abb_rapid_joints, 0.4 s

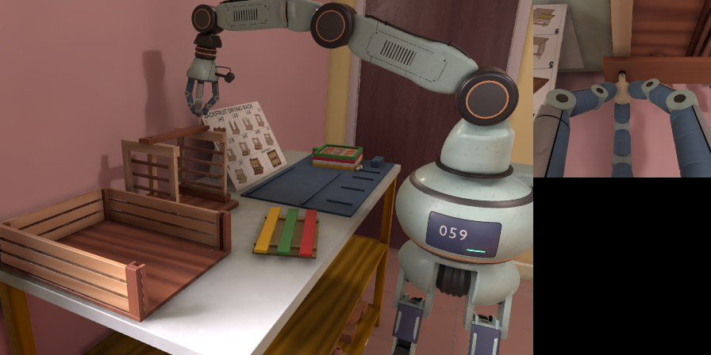R joints 86 61 32 4 77 -54, 58 -732 1084, 1 -17 -99, 85 -52 9, 14, tips 0 -15 146, 14 7 146, -12 7 146. Torso joints 318. Base. Camera 1037 -12 1253, -85 -43 -30, -46 89 2
MoveAbsJ [85.7,60.7,32.3,4.0,77.0,-54.2], vmax, fine, tool0;
g_MoveTo 13.5;
Set_thumb [0.0,-14.9,146.0];
Set_index [13.7,7.4,146.1];
Set_middle [-11.9,7.0,146.5];
Set_torso [318.4];
Set_base [0.0,0.0,0.0];

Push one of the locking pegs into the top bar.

MoveAbsJ [85.7,61.1,33.5,4.0,75.4,-54.3], vmax, fine, tool0;
g_MoveTo 0.0;
Set_thumb [1.0,-4.7,140.9];
Set_index [-0.3,-0.6,138.0];
Set_middle [0.5,0.0,139.4];
Set_base [0.2,0.0,0.0];
